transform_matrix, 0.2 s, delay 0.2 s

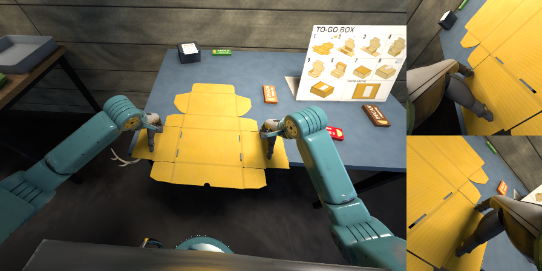R 497 -205 822, -14 0 -99, 99 0 -14, 96, tips 15 -12 123, 21 106 124, 4 113 124. L 496 211 823, -14 0 -99, -99 0 14, 96, tips 15 12 123, 21 -106 124, 4 -113 124. Base. Head 4 54. Camera 151 5 1325, 59 4 -81, 7 -100 0
right matrix: -0.004 0.990 -0.139 0.497 1.000 0.004 0.001 -0.205 0.001 -0.139 -0.990 0.822; gripper: 0.096; thumb: 0.015 -0.012 0.123; index: 0.021 0.106 0.124; middle: 0.004 0.113 0.124
left matrix: 0.003 -0.990 -0.141 0.496 -1.000 -0.003 0.000 0.211 0.000 0.141 -0.990 0.823; gripper: 0.096; thumb: 0.015 0.012 0.123; index: 0.021 -0.106 0.124; middle: 0.004 -0.113 0.124
base: 0.000 0.000 0.000
head: 0.070 0.942

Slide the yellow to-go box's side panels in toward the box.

right matrix: -0.068 0.988 -0.139 0.508 0.998 0.067 -0.013 -0.204 -0.003 -0.140 -0.990 0.848; gripper: 0.071; thumb: 0.015 0.014 0.127; index: 0.021 0.087 0.127; middle: 0.004 0.094 0.126
left matrix: 0.042 -0.982 -0.185 0.499 -0.994 -0.022 -0.109 0.214 0.103 0.189 -0.977 0.833; middle: 0.004 -0.104 0.126
head: 0.072 0.942
